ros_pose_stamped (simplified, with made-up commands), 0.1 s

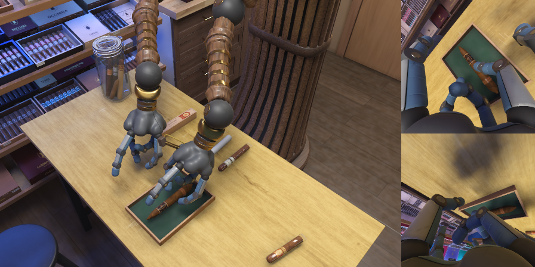R 803 99 835, 36 20 -91, -12 98 17, 30, tips 0 -25 179, -26 0 113, 0 25 179, -109 0 179. L 804 261 822, 55 -7 -83, -3 -100 6, 39, tips 0 32 179, 110 0 179, -1 -27 180, 26 0 113. Camera 1186 754 1703, -49 -50 -71, -71 70 0
right_pose: {position: {x: 0.8026, y: 0.0992, z: 0.8347}, orientation: {x: -0.043, y: 0.976, z: 0.097, w: 0.191}}
right_gripper: {position: 0.0302}
right_thumb: {thumb_x: 0.0000, thumb_y: -0.0248, thumb_z: 0.1791}
right_index: {index_x: -0.0258, index_y: 0.0000, index_z: 0.1135}
right_middle: {middle_x: 0.0000, middle_y: 0.0250, middle_z: 0.1789}
right_ring: {ring_x: -0.1094, ring_y: 0.0000, ring_z: 0.1790}
left_pose: {position: {x: 0.8040, y: 0.2606, z: 0.8222}, orientation: {x: 0.957, y: -0.006, z: 0.287, w: 0.032}}
left_gripper: {position: 0.0394}
left_thumb: {thumb_x: 0.0000, thumb_y: 0.0316, thumb_z: 0.1795}
left_index: {index_x: 0.1098, index_y: 0.0000, index_z: 0.1788}
left_middle: {middle_x: -0.0011, middle_y: -0.0274, middle_z: 0.1805}
left_ring: {ring_x: 0.0259, ring_y: 0.0000, ring_z: 0.1134}

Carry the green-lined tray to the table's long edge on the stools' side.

right_pose: {position: {x: 0.8083, y: 0.1354, z: 0.8267}, orientation: {x: -0.043, y: 0.975, z: 0.097, w: 0.194}}
right_gripper: {position: 0.0298}
right_thumb: {thumb_x: 0.0000, thumb_y: -0.0246, thumb_z: 0.1790}
right_index: {index_x: -0.0257, index_y: 0.0000, index_z: 0.1137}
right_middle: {middle_x: 0.0000, middle_y: 0.0247, middle_z: 0.1786}
left_pose: {position: {x: 0.8073, y: 0.2983, z: 0.8217}, orientation: {x: 0.942, y: -0.016, z: 0.327, w: 0.073}}
left_gripper: {position: 0.0386}
left_thumb: {thumb_x: 0.0000, thumb_y: 0.0303, thumb_z: 0.1791}
left_middle: {middle_x: -0.0010, middle_y: -0.0268, middle_z: 0.1804}
left_ring: {ring_x: 0.0263, ring_y: 0.0000, ring_z: 0.1140}
